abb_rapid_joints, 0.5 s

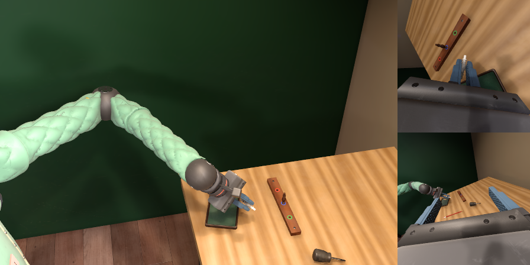R joints 35 43 5 100 -71 71 -36, 802 -426 1107, 47 88 -7, 88 -47 -4, 110. L joints 78 40 -83 116 -139 75 2, 815 67 875, 68 -13 -73, -73 -27 -63, 12. Torso joints 543. Camera 322 -839 1981, 27 73 -63, 93 -36 -1
T_ROB_R: MoveAbsJ [35.0,42.5,5.1,100.3,-71.2,71.0,-36.3], vmax, fine, tool0;
T_ROB_R: g_MoveTo 110.0;
T_ROB_L: MoveAbsJ [78.3,40.5,-82.9,115.8,-138.6,74.8,1.7], vmax, fine, tool0;
T_ROB_L: g_MoveTo 11.7;
Set_torso [542.8];

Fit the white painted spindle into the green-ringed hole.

T_ROB_L: MoveAbsJ [87.8,37.3,-95.4,109.7,-139.6,64.4,-43.2], vmax, fine, tool0;
T_ROB_L: g_MoveTo 0.0;
